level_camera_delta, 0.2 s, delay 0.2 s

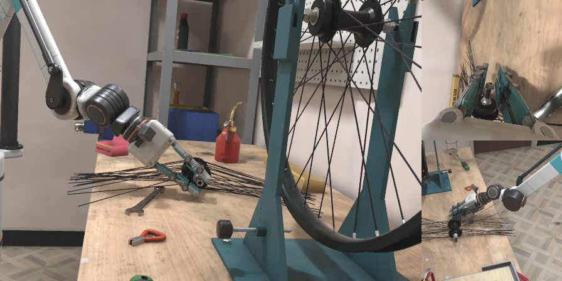R -7 236 936, 82 56 -8, -57 82 -7, 23. Camera 275, 1 15 99, 100 -10 0

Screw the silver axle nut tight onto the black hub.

R499502498503501474477
